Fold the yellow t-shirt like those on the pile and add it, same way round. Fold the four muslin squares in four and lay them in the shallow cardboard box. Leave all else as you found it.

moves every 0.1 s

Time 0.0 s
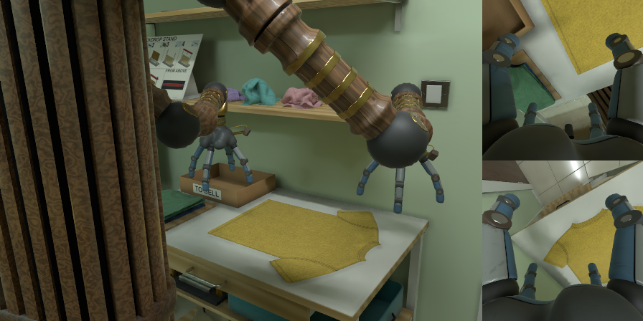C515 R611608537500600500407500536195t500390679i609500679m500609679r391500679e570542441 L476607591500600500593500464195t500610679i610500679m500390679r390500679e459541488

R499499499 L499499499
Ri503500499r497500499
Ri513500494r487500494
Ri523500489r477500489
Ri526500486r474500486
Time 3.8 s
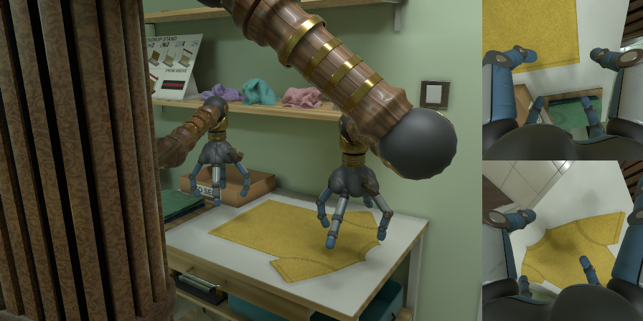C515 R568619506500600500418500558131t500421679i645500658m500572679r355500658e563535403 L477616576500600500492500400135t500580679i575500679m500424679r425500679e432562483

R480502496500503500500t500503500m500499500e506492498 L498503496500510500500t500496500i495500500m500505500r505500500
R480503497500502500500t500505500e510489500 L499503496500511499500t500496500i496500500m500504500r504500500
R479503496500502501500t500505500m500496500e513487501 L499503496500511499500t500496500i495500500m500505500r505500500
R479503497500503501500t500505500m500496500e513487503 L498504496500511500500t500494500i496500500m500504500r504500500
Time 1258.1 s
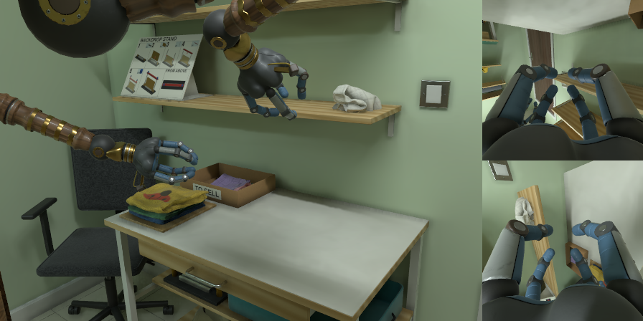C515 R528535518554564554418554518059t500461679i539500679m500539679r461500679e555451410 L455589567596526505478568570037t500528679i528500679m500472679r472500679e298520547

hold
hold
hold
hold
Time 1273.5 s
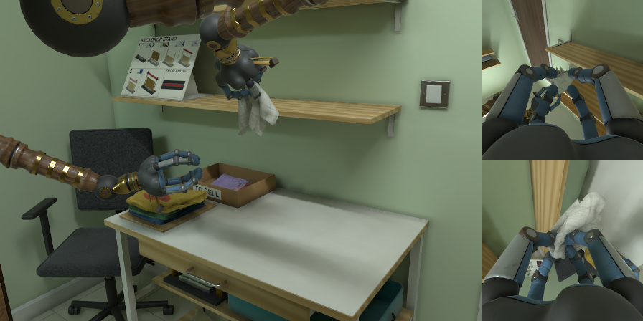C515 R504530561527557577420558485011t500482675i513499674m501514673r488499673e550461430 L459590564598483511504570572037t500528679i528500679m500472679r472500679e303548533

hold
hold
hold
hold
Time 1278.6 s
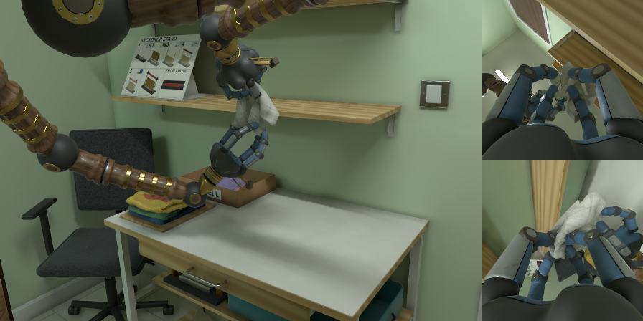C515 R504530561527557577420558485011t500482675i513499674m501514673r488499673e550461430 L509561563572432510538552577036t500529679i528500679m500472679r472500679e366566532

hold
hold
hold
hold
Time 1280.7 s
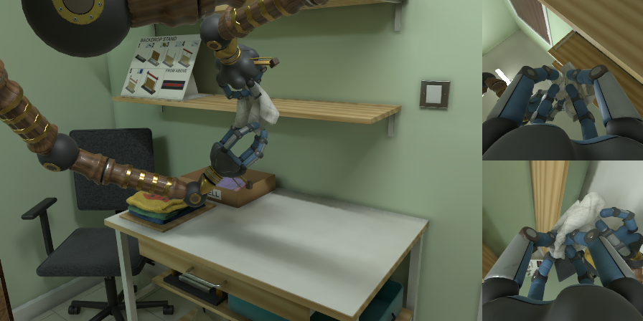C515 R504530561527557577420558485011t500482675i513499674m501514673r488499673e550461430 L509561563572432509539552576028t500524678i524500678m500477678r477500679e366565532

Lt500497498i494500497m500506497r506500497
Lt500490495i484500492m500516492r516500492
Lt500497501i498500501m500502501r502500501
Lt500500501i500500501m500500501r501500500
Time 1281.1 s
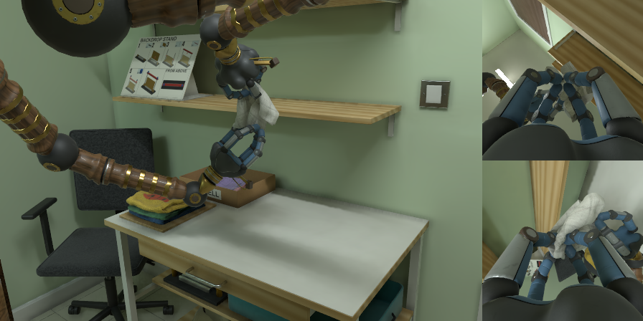C515 R504530561527557577420558485011t500482675i513499674m501514673r488499673e550461430 L509561563572432509539552576014t500519677i516500676m500484676r485500676e366565532

Lt500505503i507500504m499494504r494500504
Lt500499500i499500500m500501500r501500500
Lt500492496i491500495m500509495r509500495
Lt500497500i499500501m500501501r500500501
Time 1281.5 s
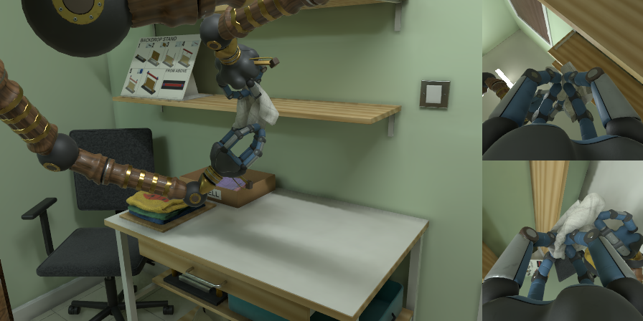C515 R504530561527557577420558485011t500482675i513499674m501514673r488499673e550461430 L509561563572432509539552576010t500516676i514500675m500487675r487501675e366565532

Lt500498499i498500499m500503499r503500499
Lt500494497i490500495m499511494r511499494
Lt500502501i503500501m500498501r498500501
L499498499t500498500i496500499m499505498r505499498
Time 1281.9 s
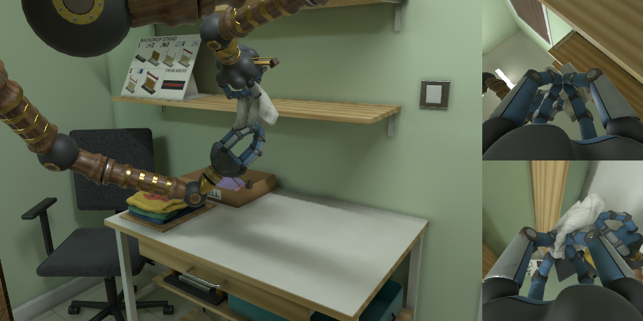C515 R504530561527557577420558485011t500482675i513499674m501514673r488499673e550461430 L509561563572432509539552576009t500516676i514500676m501487676r487501676e366565532

Lt500493496i488500493m499513493r512499493
L499499499t500490495i485500492m499516491r515499491
Lt500490494i484500490m499517489r517498489
Lt500486491i479500486m498521485r521498485
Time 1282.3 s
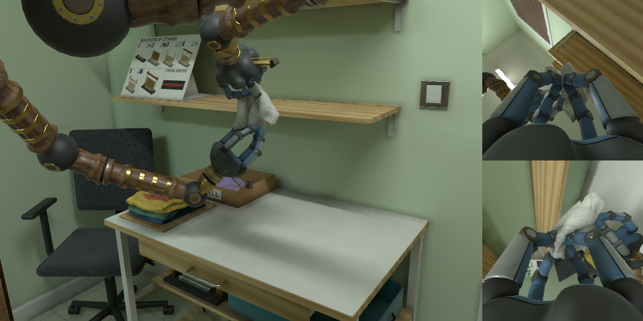C515 R504530561527557577420558485011t500482675i513499674m501514673r488499673e550461430 L509561563572432509539552576004t500513676i512500675m502489675r490503675e366565532

Lt500484490i477500484m498524483r524498483
Lt500483489i475500482m498525482r525497482
hold
hold
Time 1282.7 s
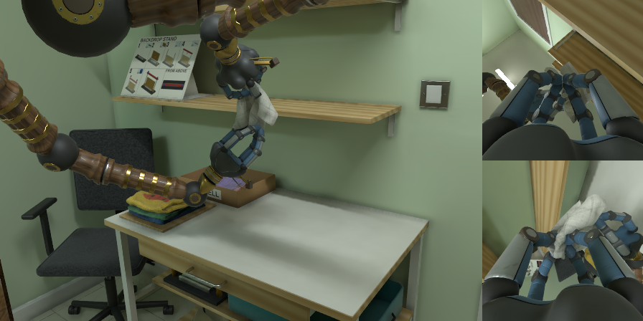C515 R504530561527557577420558485011t500482675i513499674m501514673r488499673e550461430 L509561563572432509539552576003t500513676i512499675m502490675r490503675e366565532

Li474501482
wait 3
Lm498526482
hold
hold
R502499499 L497498499500500503500
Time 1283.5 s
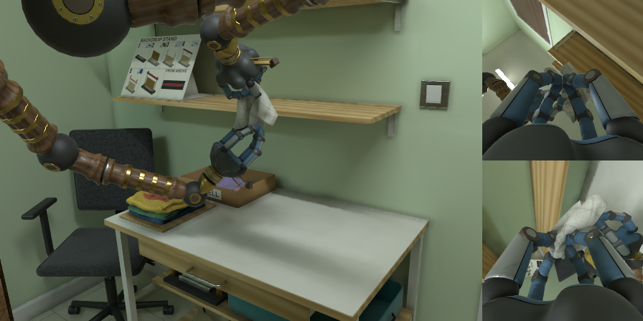C515 R504530561527557577420558485011t500482675i513499674m501514673r488499673e550461430 L509561562573432509539552576003t500513676i511500675m502490675r490503675e366565532

R505499499 L494497499499500506500
R507498499501499499500 L490495498499500509500
R508498500501498499500 L488493498499500512500
R509499500500497500500 L488492498499500513500
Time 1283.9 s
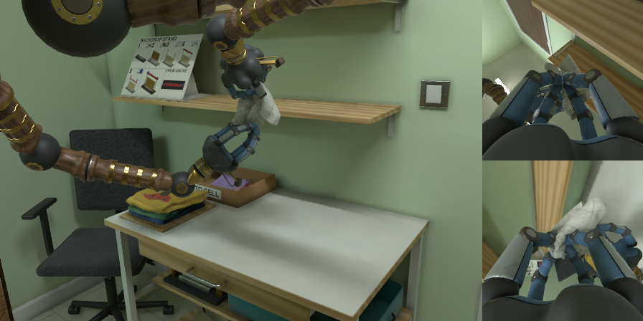C515 R508530562526557578420558484011t500482675i513499674m501514673r488499673e552461428 L505560562582444511530559575003t500513676i511500675m502490675r490503675e353565534

R509499499 L489493498499500513500e467489510
R509499499501498500500 L489492498499500513500e469488510
R507499499501498499500 L489491498499501513500e471489506
R506500498501498499500 L489491498499501513500e473491504
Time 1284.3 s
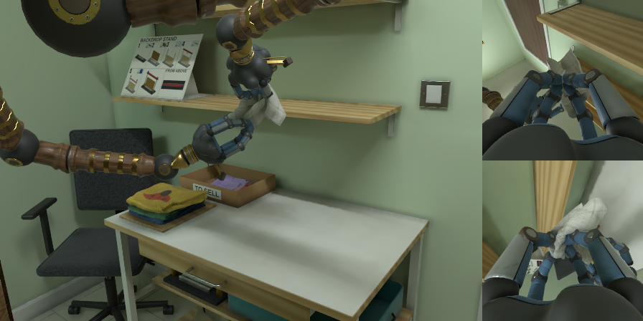C515 R512530562523556579421559482011t500482675i513499674m501514673r488499673e553461424 L501557562592462513517566573003t500513676i511500675m502490675r490503675e338562535

R505499497501497500500m499477486 L489490498499500513500e476492502
R505499497501497500500 L490489498499500513500e479494500
R505499497501497500500 L490488498499501513500e482497497
R504500496501497500500t500517490 L490487498499501513500e485503493
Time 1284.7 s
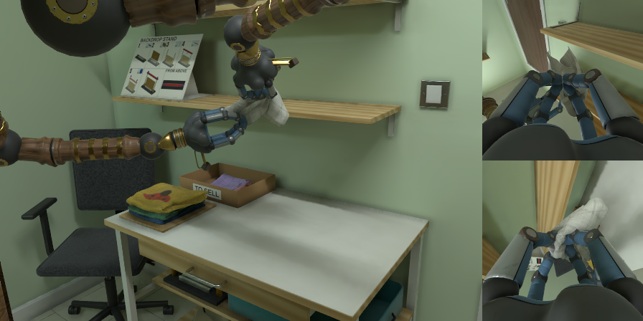C515 R514530561520555581422559479011t500482675i513499674m501514673r488498673e555462420 L497553561597482513503570572003t500513676i511500675m502490675r490503675e327560533

R504500496502497499500 L491486498499500513500
R503500497502497499500m499477485 L491485497499500513500
R504500497501497500500r521501486 L491485497499501513500e501511487
R503500498501497500500 L491486498498501513500e505507493
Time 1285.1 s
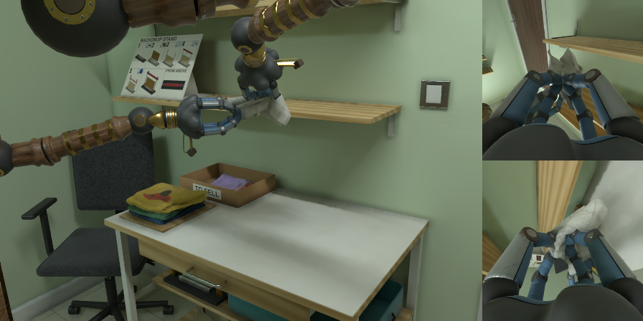C515 R516530560516553583423560476011t500482676i513499674m501514673r488498673e556463416 L493547561599502513490571570003t500513676i511500675m502490675r490503675e324566526

R501500498501497500500 L492486497498500513500e506500502
R500501498501497500500 L493486497499500513500r525497482e507493511
R500501498501497500500 L493486498499500513500
R499502498501497499500 L493485498499500513500
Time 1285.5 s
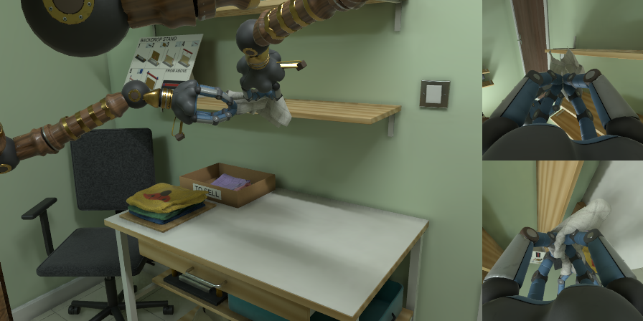C515 R516531560512552584425560474011t500482676i513499674m501514673r488498673e557464414 L490542560597522513475569568003t500513676i511500675m502490675r490503675e326565529

R499502498501497499500 L493484497499500513500
R498503497501497500500 L494485497498500513500
R498503496502497500500 L494485497498500513500
R498503496502497500500 L495486497499500511500
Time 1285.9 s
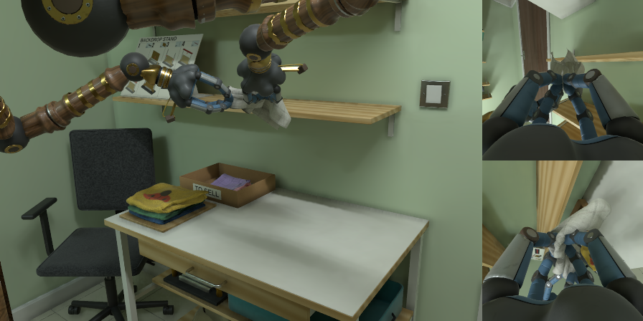C515 R515532559508551586426561471011t500482676i513500674m501514673r488498673e558467412 L487537559590541512462565566003t500513676i511500675m502490675r490503675e329553541

R498503497501497500500 L496488497500500510500m498526481
R498502497 L497490498499500508500
R499501498500499499500 L497492499499500505500
hold
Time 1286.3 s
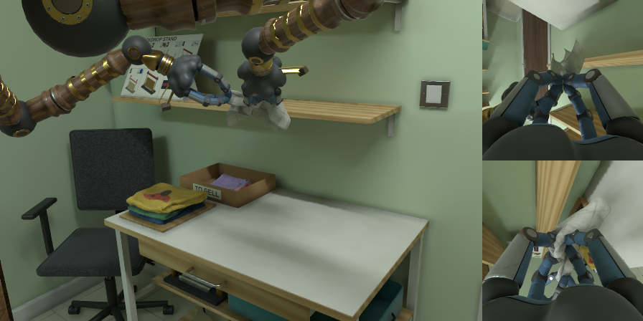C515 R514534559506550586427561470011t500482676i513499674m501514673r488498673e558468410 L486534559586550512455561565003t500513676i511500675m502490675r490503675e332543549

hold
hold
R500499498
hold
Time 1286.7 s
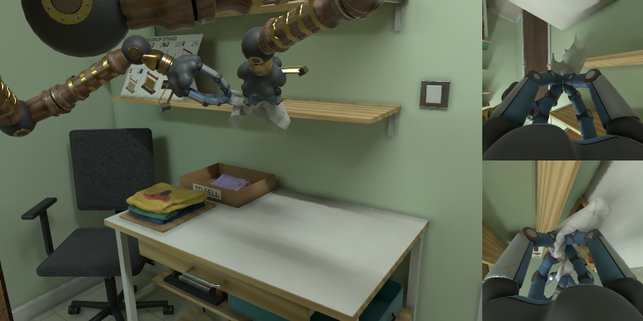C515 R514534559506550586427561470011t500482676i513499674m501514673r488498673e558468410 L486534559586550511456561565004t500513676i511500675m502490675r490503675e332543549

hold
R500500498
R501500498t500515491i480501487m499479487r518502488
Rt500512493i484501490m499483490r514502491
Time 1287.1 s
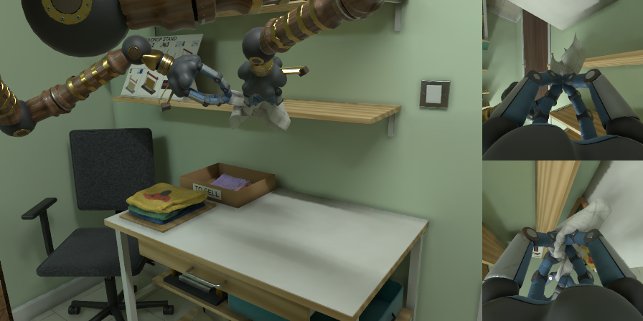C515 R515534558506550586427561470011t500482676i513499674m501514673r488498673e558468410 L486534559586550511456561565004t500513676i511500675m502490675r490503675e332543549

Rt500511494i486501491m499485492r513502493
R501499498t500507496i491501495m499490495r507502496
Rt500498500i503501501m499503501r495502502
R500499498t500492502i512501504m499511504r487501505
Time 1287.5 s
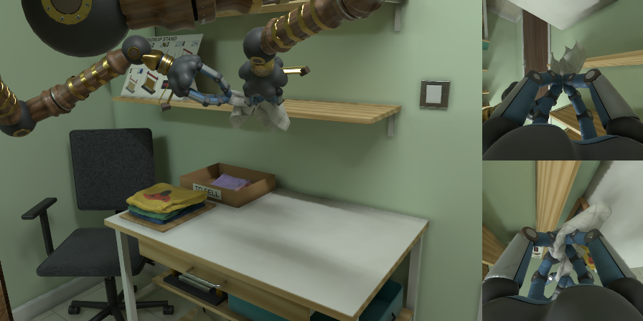C515 R515534558506550586427562470015t500481676i515500675m500516675r485499674e559468409 L486534559586550511456561565003t500513676i511500675m502490675r490503675e332543549

R500499498t500492503i513500504m500512505r487501505
R500499498t500491503i513500504m500514505r486501504
R500499497t500496502i506500502m500507502r493501502
R501499497t500495500i505500500m500506500r494500500
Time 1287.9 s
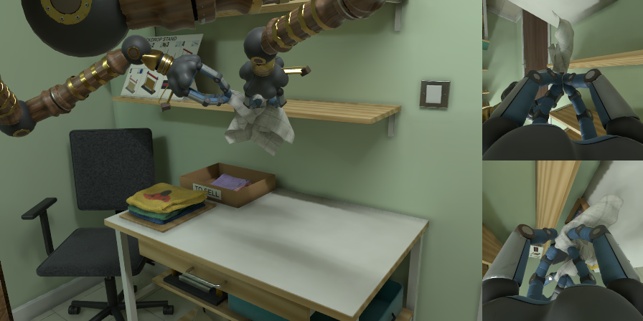C515 R516534557507550586427562470038t500472679i529500679m500529679r471500679e559468409 L486534559586550511456561565003t500513676i511500675m502490675r490503674e332543549

R501499497t500498500i502500500m500501500r499500500 L500499498
R501499497t500495500i505500500m500505500r496500500
R501498496t500498500i503500500m500502500r498500500
R501498495t500494500i506500500m500506500r494500500 L499499499
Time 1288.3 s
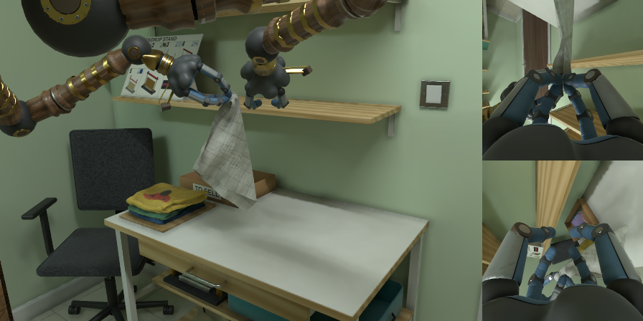C515 R516533556506550586427562470046t500467679i533500679m500533679r467500679e559467408 L486534559586550511456561565003t500513676i511500675m502490675r490503674e332543549

R501498495t500498500i502500500m500502500r498500500
R501498495t500494500i506500500m500506500r494500500
R502497495t500498500i502500500m500502500r498500500
R502497495t500495500i506500500m500506500r494500500
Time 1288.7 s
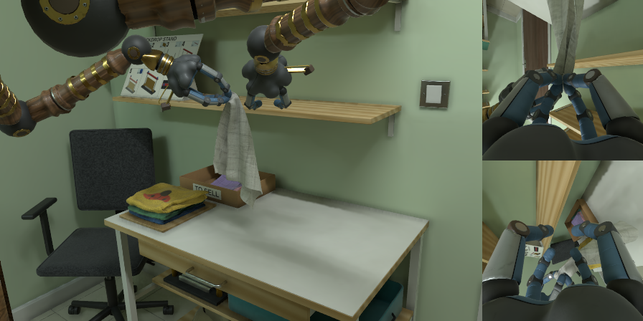C515 R518533555506550586427562470056t500462679i537500679m500538679r463500679e559467405 L486534559586550511456561565003t500513676i511500675m502490675r490503674e332543549

R501498495t500498500i502500500m500502500r498500500
Rt500496500i504500500m500504500r496500500
R500499497
hold
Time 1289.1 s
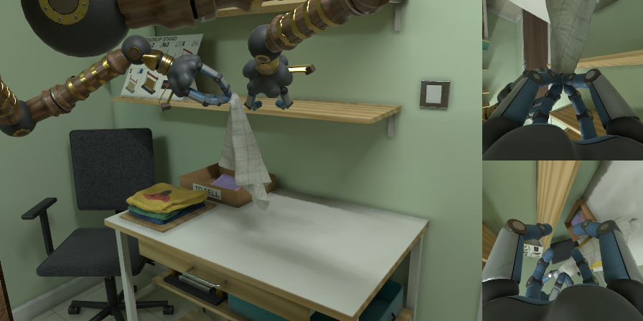C515 R518533553506550586427562470064t500458679i542500679m500542679r459500679e559466404 L486534559586550511456561565003t500513676i511500675m502490675r490503674e332543549

hold
hold
hold
hold
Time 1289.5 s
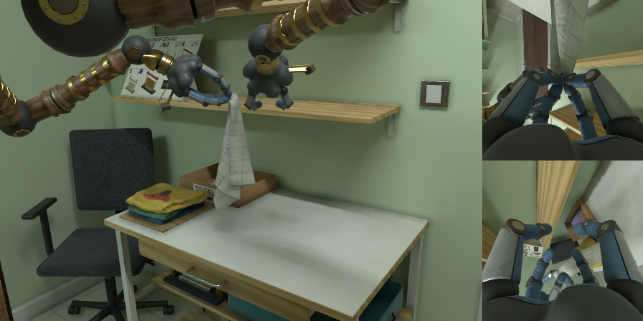C515 R518533553506550586427562470064t500458679i542500679m500542679r458500679e559466404 L486534559586550511456561565003t500513676i511500675m502490675r490503674e332543549

R498499499
hold
hold
hold
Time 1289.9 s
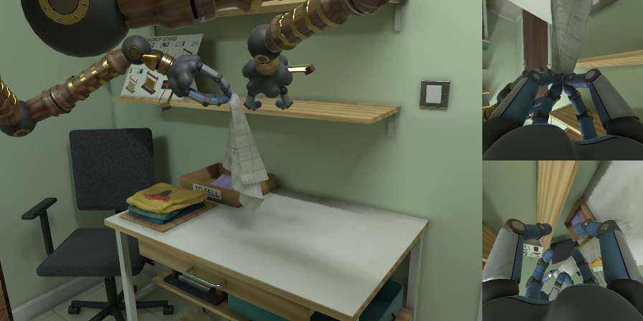C515 R518533553506550586427562470064t500458679i542500679m500542679r458500679e559466404 L486534559586550511456561565003t500513676i511500675m502490675r490503674e332543549

hold
hold
hold
hold
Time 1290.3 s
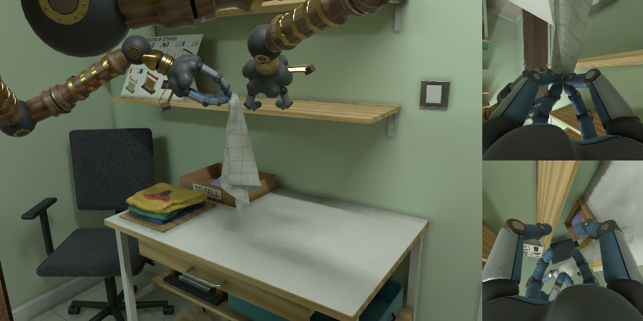C515 R518533553506550586427562470064t500458679i542500679m500542679r458500679e559466404 L486534559586550511456561565003t500513676i511500675m502490675r490503674e332543549

hold
hold
hold
hold
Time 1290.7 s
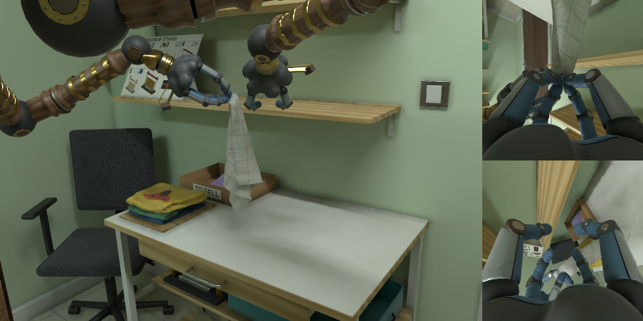C515 R518533553506550586427562470064t500458679i542500679m500542679r458500679e559466404 L486534559586550511456561565003t500513676i511500675m502490675r490503674e332543549

hold
hold
hold
hold
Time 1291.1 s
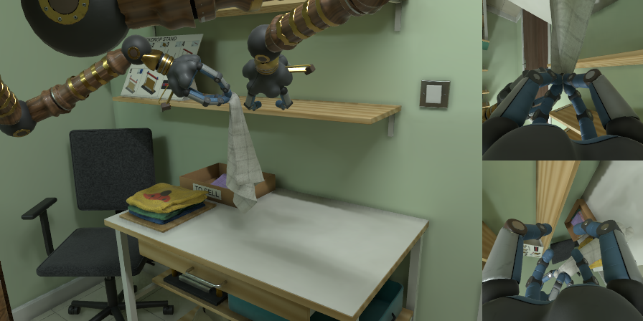C515 R518533553506550586427562470064t500458679i542500679m500542679r458500679e559466404 L486534559586550511456561565003t500513676i511500675m502490675r490503674e332543549

hold
hold
hold
hold
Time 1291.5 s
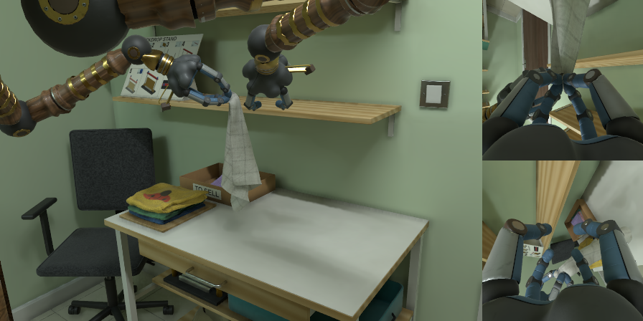C515 R518533553506550586427562470064t500458679i542500679m500542679r458500679e559466404 L486534559586550511456561565003t500513676i511500675m502490675r490503674e332543549

hold
hold
hold
hold
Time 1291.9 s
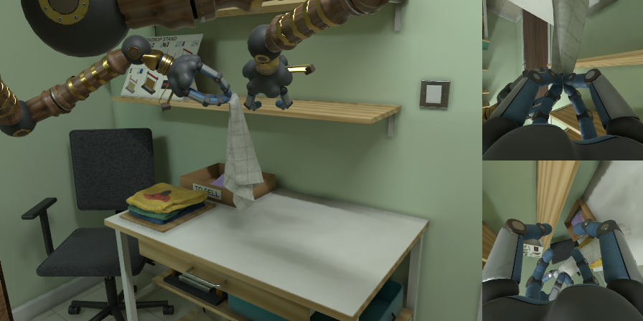C515 R518533553506550586427562470064t500458679i542500679m500542679r458500679e559466404 L486534559586550511456561565003t500513676i511500675m502490675r490503674e332543549

hold
hold
hold
hold
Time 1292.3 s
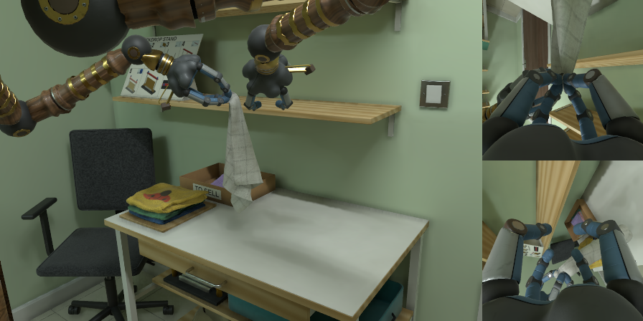C515 R518533553506550586427562470064t500458679i542500679m500542679r458500679e559466404 L486534559586550511456561565003t500513676i511500675m502490675r490503674e332543549

hold
hold
hold
hold
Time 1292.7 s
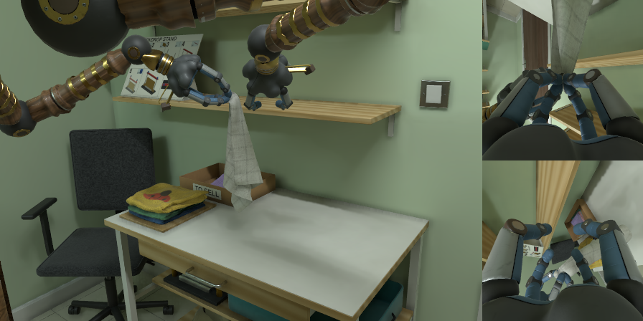C515 R518533553506550586427562470064t500458679i542500679m500542679r458500679e559466404 L486534559586550511456561565003t500513676i511500675m502490675r490503674e332543549

hold
hold
hold
hold
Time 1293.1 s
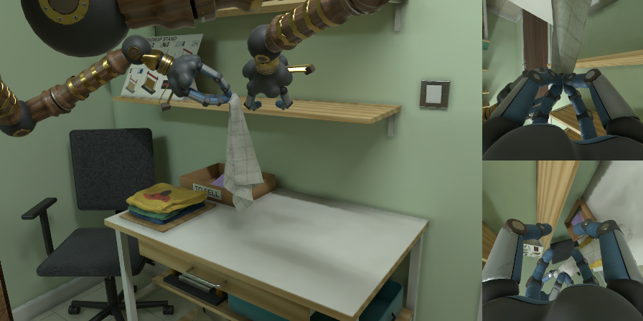C515 R518533553506550586427562470064t500458679i542500679m500542679r458500679e559466404 L486534559586550511456561565003t500513676i511500675m502490675r490503674e332543549

hold
hold
hold
hold
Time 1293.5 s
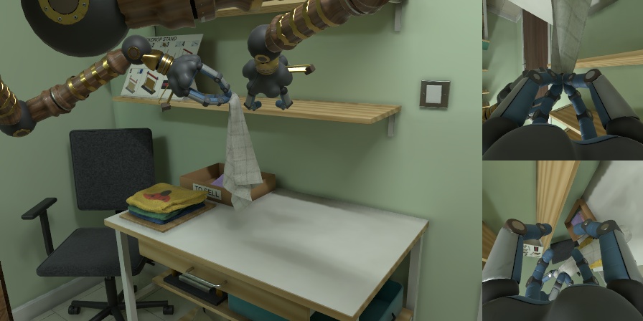C515 R518533553506550586427562470064t500458679i542500679m500542679r458500679e559466404 L486534559586550511456561565003t500513676i511500675m502490675r490503674e332543549

R501500496501500502500 L499499499503502501500
R503502491501500504500t500501500i499500500m500498500r501500500 L499498499506504502500
R506504486502500506500m500499500 L500498499509506503500
R508505483502501508500 L500498498512508504500
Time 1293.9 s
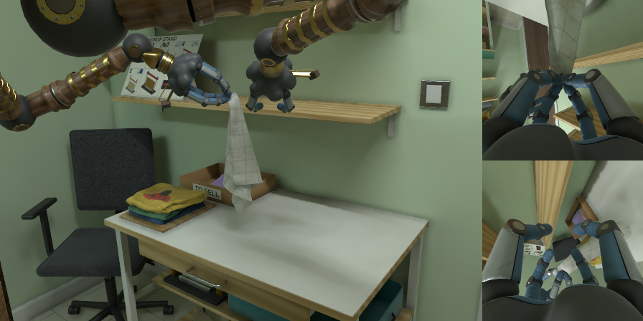C515 R520534549503549587423557471063t500459679i541500679m500541679r459500679e561470399 L486533559585552511458552574003t500513676i511500675m502490675r490503674e331539552

R509506482502501509500t500504498i495500498m500494498r505500498 L500497498513508504500
R507506482502500509500t500502500i498500500m500498500r502500500 L499496499513508504500
R507507482502500508500t500503499i496500499m500496499r503500499 L499497499513508504500
R506508483502501508500t500500501i500500501m500500501r500500501 L499498499513508504500
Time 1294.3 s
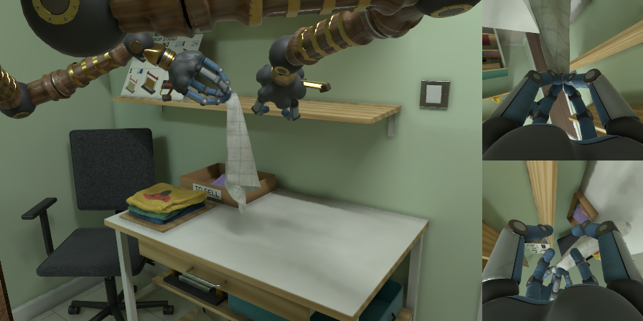C515 R523537542498547588416547473056t500462678i538500678m500538678r462500678e562477387 L486533559583555511466533588003t500513676i512500675m502490675r490503674e330530556

R505508484502501509500t500501499i498500499m500497499r502500499 L499498499512508504500
R504508485502501509500t500505499i493500498m500492498r507500498 L499497499512509504500
R504509485502501508500t500501500i499500500m500499500r501500500 L500497499513509504500
R503510485502501508500t500503500i496500499m500495499r504500499 L500498499513508504500e502478509
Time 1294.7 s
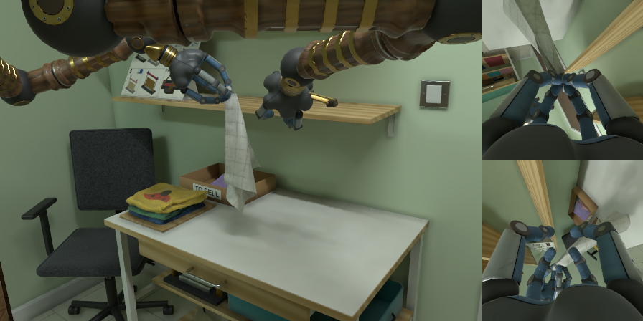C515 R526541535493544590410536476050t500464678i535500678m500534678r465500677e562485377 L487532559580559512477513596003t500513676i512500675m502490675r490503674e330521560

R502510486502500509500t500499501i502500501m500503501r498500501 L499498499512508503500
R500509487502500509500t500501500i498500500m500498500r501500500 L498497499513508503500
R499509488502501508500t500505498i493500498m500493497r507500498 L498498500513508504500
R497511489502501508500t500500501i501500501m500501501r498500501 L499498499512508504500
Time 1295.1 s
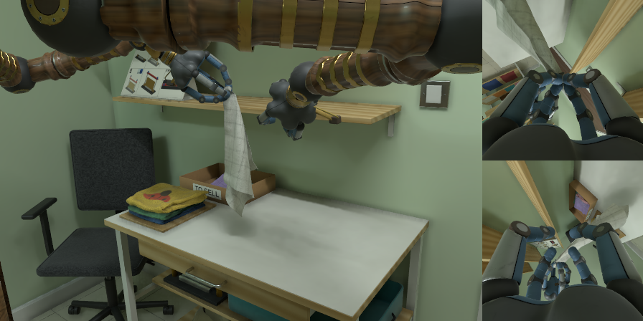C515 R526546530489540591405524478043t500467677i531500677m500530677r469500677e561493369 L486532559578561513489493599003t500513676i512500675m502490675r490503674e330513563

R497511490502501509500t500502500i498500500m500498500r502500500 L499498499512508504500
R496511490502501509500t500499501i503500502m500504502r498500502 L499498499513509504500
R495512490502501508500t500501500i499500500m500499500r501500500 L499498499512509504500
R494514490502500508500t500504499i494500498m500494498r506500498 L499498499512509504500
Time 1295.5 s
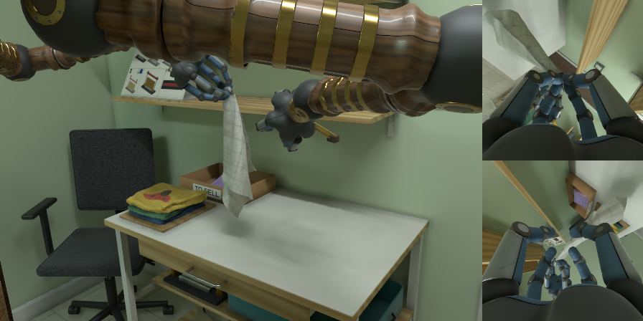C515 R524551526485535592403511480045t500467678i532500678m500531678r467500678e558502362 L486531559576563515503474596003t500513676i512500675m502490675r490503674e331504565

R494514490502500508500t500501500i499500500m500499500r501500500 L499498499512509503500
R494515490502501508500t500503499i496500499m500496499r504500499 L499498499512509503500
R494516490501501509500t500499500i502500501m500502501r498500501 L499498499512509504500
R494516490502501509500t500498501i503500501m500503501r497500501 L499498499512509504500
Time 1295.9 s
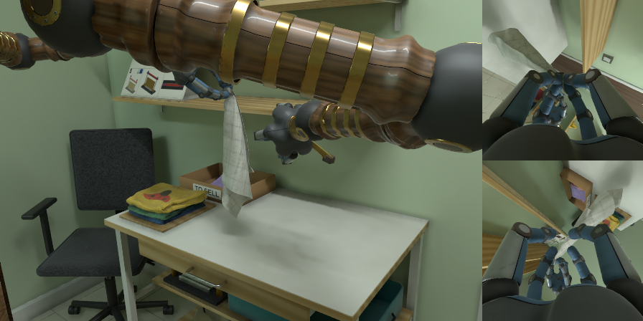C515 R522558522482531593402498481040t500469678i530500677m500529677r470500677e555511357 L487531559574565516519457588003t500513676i512500675m502490675r490503674e332496567

R494517490502501508500t500501500i499500500m500499500r501500500 L499498500512509504500
R494517490502501508500t500500501i501500501m500502501r500500501 L499498500512509503500
R493516490502501509500t500501500i498500500m500498500r502500500 L499498499512509503500e503480502
R493516491502500509500t500504499i494500498m500494498r506500498 L498499499512509504500
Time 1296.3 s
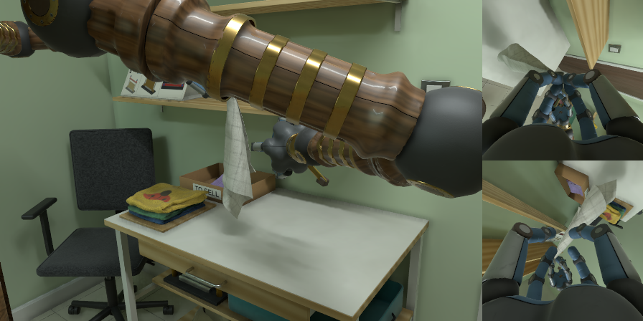C515 R520566518479525595403486482040t500469678i530500678m500529678r470500678e550521351 L487530559573566518533443575003t500513676i512500675m502490675r490503674e333488567

R494516491501500508500t500501500i499500500m500499500r501500500 L498498499512509504500
R494516492501501508500t500503499i496500499m500496499r504500499 L499498499512509504500
R494516493502501508500t500499500i501500501m500502501r498500501 L499499499512509504500
R494514493502501508500t500499501i503500502m500503502r498500502 L499499499512509503500
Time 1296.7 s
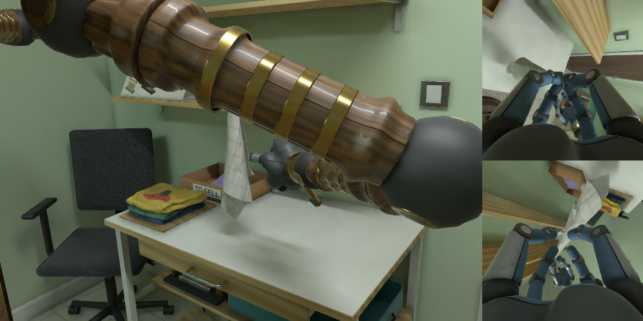C515 R518573514477520595405474483036t500471678i527500678m500526677r472500678e546528348 L486530559571567521547433558003t500513676i512500675m502490675r490503674e335479568

R494513493502501508500 L499499499512509503500
R494513494502501508500t500500501i502500501m500502501r499500501 L498499499512510504500
R494513495502500509500 L498499499511510504500
R493512495502500509500 L499499500511509504500
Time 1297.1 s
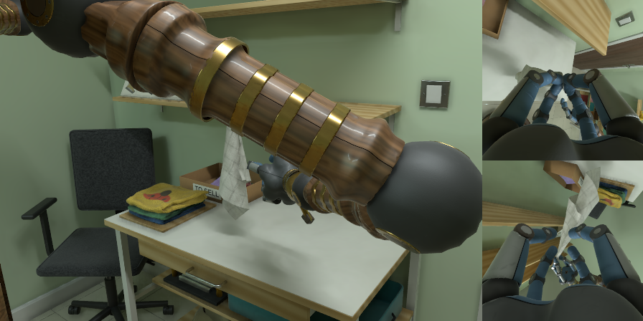C515 R515579512476514596409461483039t500470679i530500679m500529679r470500679e542534346 L486530559570568522558428537003t500513676i512500675m502490675r490503674e336472568

R493512495501501508500 L499499500512509504500
R493511496502501508500t500501500i499500500 L499499499512510504500
R492511497502501508500 L499499498511510504500
R492511497502501508500 L499499499511509504500
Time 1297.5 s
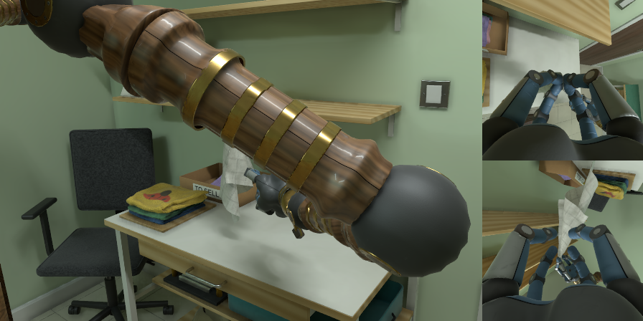C515 R512584510476508597415451483038t500471679i529500679m500529679r470500679e539539345 L487530559569568524567427515003t500513676i512500675m502490675r490503674e338464567

R491511498502501508500 L498499499512509503500
R492511498501501508500m500499500r501500500 L498499499512510503500
R492510499501500508500 L499499500511510504500
R491510499502500508500 L499499500511509504500
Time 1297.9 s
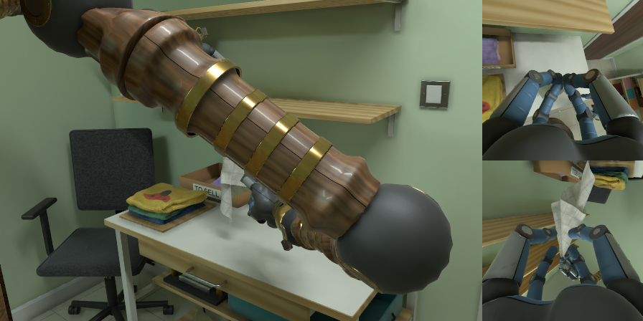C515 R509589510476503597422440483037t500471679i529500679m500529679r471500679e535544346 L487530559569568526572431491003t500513676i512500675m502490675r490503674e340457566

R491511499502501508500 L499499500512509504500
R491510500502501508500 L498500499512509504500
R492508500502501507500e496509507 L498499499510508503500
R493507500501501506500t500501499i498500499m500498499r502500499e497507506 L499499499509508503500
